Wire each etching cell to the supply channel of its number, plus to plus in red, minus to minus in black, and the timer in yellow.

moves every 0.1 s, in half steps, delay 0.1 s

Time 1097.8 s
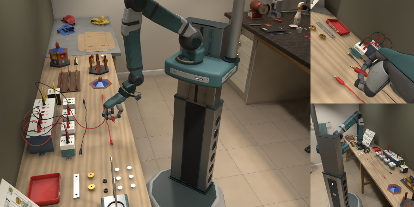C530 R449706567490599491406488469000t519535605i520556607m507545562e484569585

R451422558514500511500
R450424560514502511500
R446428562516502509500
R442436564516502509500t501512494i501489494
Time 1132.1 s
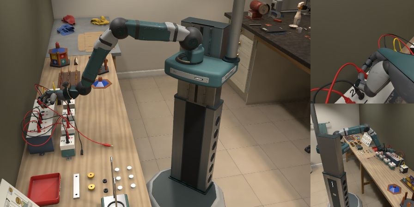C530 R359702580436539434429503571000t518536605i519557607m506545562e462611601

Rt502508497i502491494
R500500503
hold
hold
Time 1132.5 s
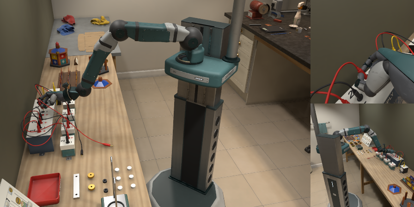C530 R359703581435539434429503571000t518536605i520557607m506545562e462611601

hold
R497514500488504499500
R494526501480506497500
R494528501481506498500
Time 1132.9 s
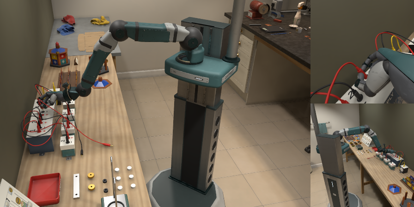C530 R359704581434536433431507572000t518536606i520557607m506545562e462614601

R494520501490504500500
R494514501496502499500
R493508500
R496508499
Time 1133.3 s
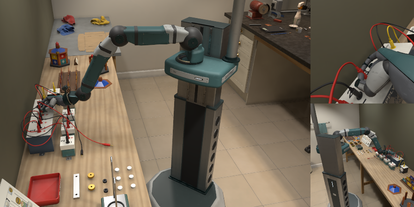C530 R357708581433531433433513573000t518536606i520557607m506545562e461618601

R497508500502500501500
R502504501510498500500
R506502502520494497500
R509500502526490495500
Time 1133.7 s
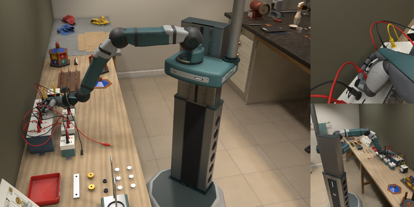C530 R357709581434535433432509572000t519536606i520557607m506545562e461618601

R509500502529490495500
R507502500520494497500
Rt501510496i501489492
R503500500501500498500t501513494i502487491
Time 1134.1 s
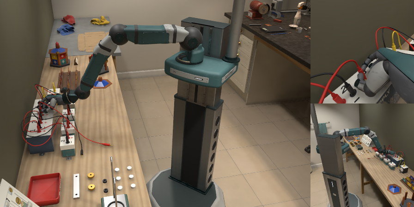C530 R358710581439547436428500569001t519535606i520557607m506545562e462615601

Rt501515492i502485489
Rt501511495i501488492
hold
Rt501514492i503486490
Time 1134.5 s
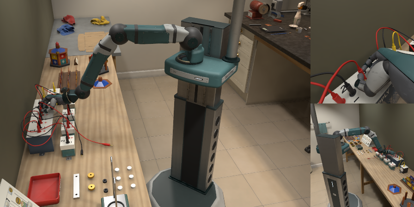C530 R358710581439547436428500569001t518535607i519557607m506545562e462615601

Rt502517490i504484488
Rt502520488i504482486
Rt503522486i505480484
R502502501i505479483
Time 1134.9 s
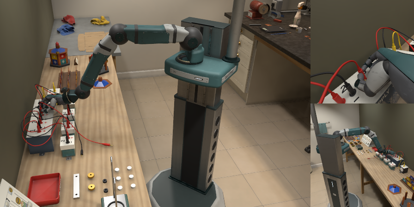C530 R359710581439547436428500569001t518535607i519557607m506545562e462615601

R502506501
R503510500
R503512500
R504514498
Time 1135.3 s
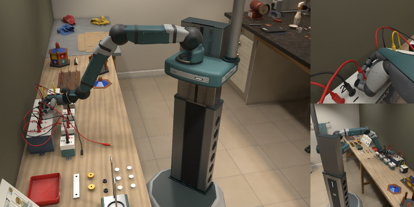C530 R359711582439547436428500569001t519535607i519557607m506545562e461616601

R504514498
R507520498
R508526496
R508528496
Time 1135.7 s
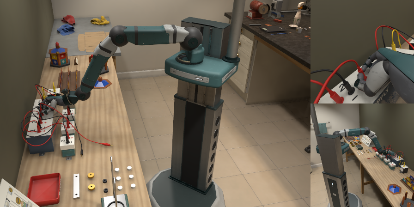C530 R359712582439547436428499569001t520535606i519557607m506545562e461618601

R505524494
R506520495
R509522494500500497500t500522485i504479485
R511526496
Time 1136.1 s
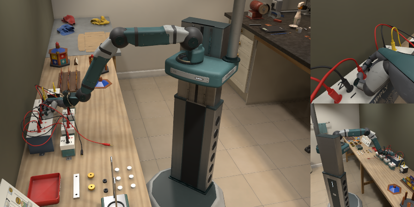C530 R359714581439547436428499569000t521536606i519557607m506545562e461619601

R508526499
R507528500
R506528499
R501522498t499514492i502486492
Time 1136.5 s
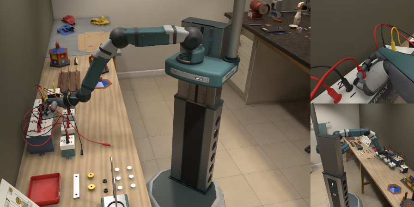C530 R359714582439547436428499569000t522536606i519558608m506545562e461620601

R501510498t499503499i500497499
R500498497t499498500i500502500
R500494497498500499500t499496501i500504500
R502486501t499494501i500507500m500499502
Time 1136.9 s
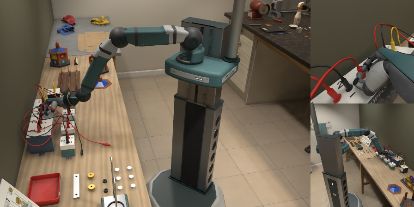C530 R359714582439548436428500569002t522534606i519558608m506545562e461618601

R513478512499502502500t497494501i499506500m500499506
R524470521500502500500t497497500i499503500m500499508
R532460524502502497500m500499507
R539450522505502494500m500500506
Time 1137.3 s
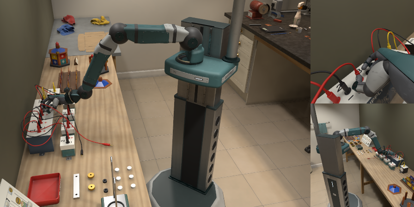C530 R362709585438548438429500570010t519529607i518565608m506543569e462609603

R547438518509498492500t499501500
R550428513514496488500
R551424509514494485500t499500500m500500501
R545436507512494487500m500500501
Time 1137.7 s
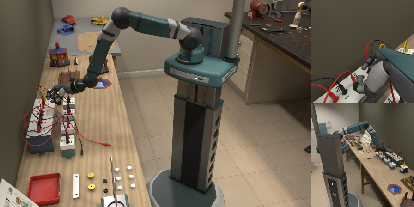C530 R372696590443556441428499569010t518530607i518564608m506543573e468589605

R526464502
R507490498502498497500
hold
R498500499
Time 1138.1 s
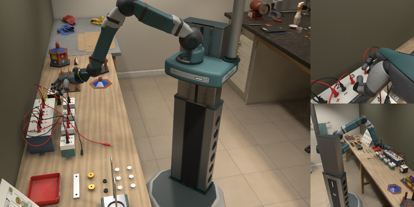C530 R377689590447562442427500568010t517529607i518564608m506543574e471583605

hold
hold
hold
R498498499
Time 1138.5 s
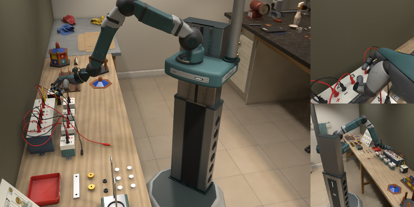C530 R377689590447562442427500568010t517529607i518564608m506543574e471583605

hold
hold
hold
R532472504507496498500
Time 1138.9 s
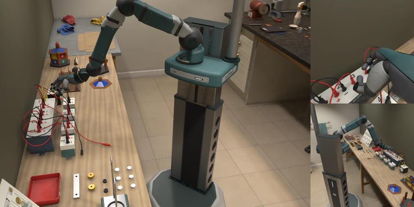C530 R377689590447562442426500568010t517529607i518564608m506543574e471583605

R565444507515492496500
R583438503522486497500
R580452493526482495500
R565474484528480493500
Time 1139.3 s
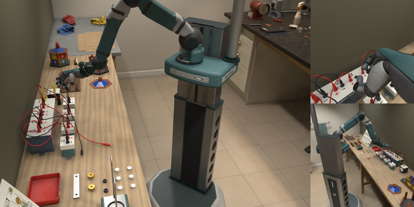C530 R390679591452569447422493562010t517529607i518564608m506543574e481568606

R554492475528478493500
R545506471528476493500
R540514470529474495500
R535518467528474496500
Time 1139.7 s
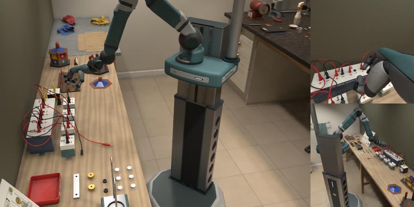C530 R402679587463581455413486546010t517529607i518564608m506543574e486563604

R534520468525474497500
R534520468525474497500
R534520468525474497500
R533518467525474497500
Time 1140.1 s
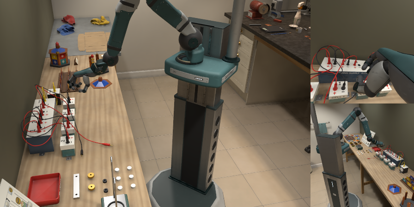C530 R409683581472590466405481525010t517529607i518564608m506543574e487562600

R533518467525474497500
R533518470524472498500
R533520470524472498500
R531520469522472497500
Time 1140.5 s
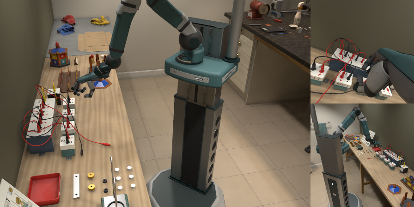C530 R416687576479595478402479502010t517529607i518564608m506543574e488562597

R533522467522472497500
R533524470523472500500
R533528470523470500500
R533534470521472499500
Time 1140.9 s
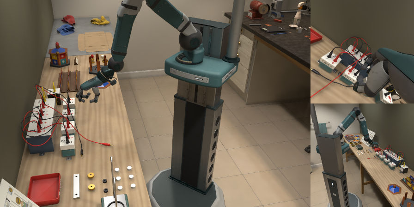C530 R423692570483598491404482479010t517529607i518564608m506543574e487563592

R531538469520472500500
R530546470522470501500
R530554470522470501500
R533564470520470500500
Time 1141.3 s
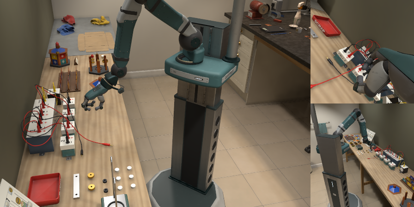C530 R430701565484599503411487456010t517529607i518564608m506543574e484569587

R533574470520470500500
R532586471519470502500
R530594470519470502500
R532598471519468502500
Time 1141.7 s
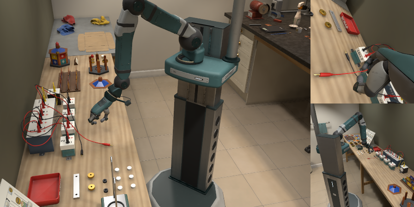C530 R437718559481597514423494436010t517529607i518564608m506543574e478583578

R531592473518470503500
R520558483510482503500
R509520492
hold
